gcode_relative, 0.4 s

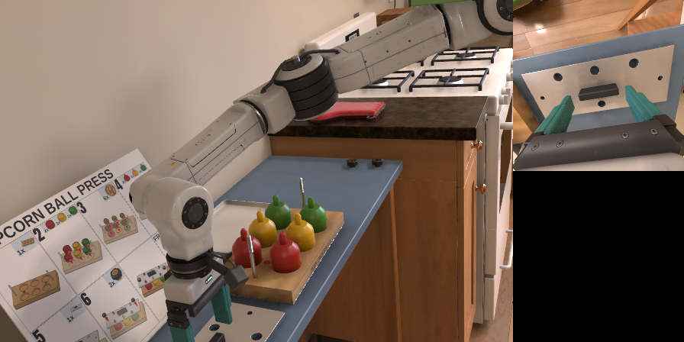R 766 465 63, 1 0 -100, 13 99 0, 94. Base. Camera 388 1077 598, 36 -86 -36, -93 -33 -14

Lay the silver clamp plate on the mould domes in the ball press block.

G91 G1 X3.8 Y-0.2 Z-23.4
